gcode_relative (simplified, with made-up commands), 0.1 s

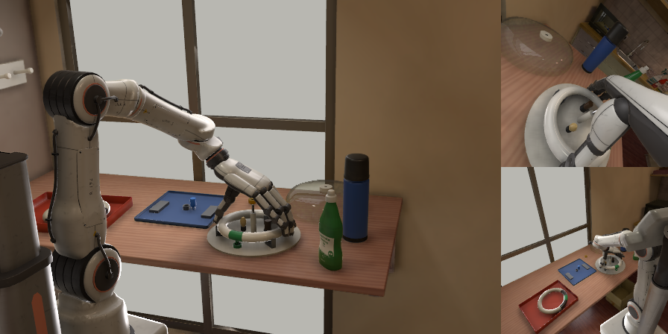R 516 -168 802, -1 -3 -100, 18 -98 3, 136, tips 27 -38 164, 32 167 168, 5 168 176, -20 161 170, -46 160 137. Base. Camera -749 -806 1433, 85 43 -31, 44 -90 -3

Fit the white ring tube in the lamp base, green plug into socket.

G91 G1 X0.0 Y-0.1 Z-1.9
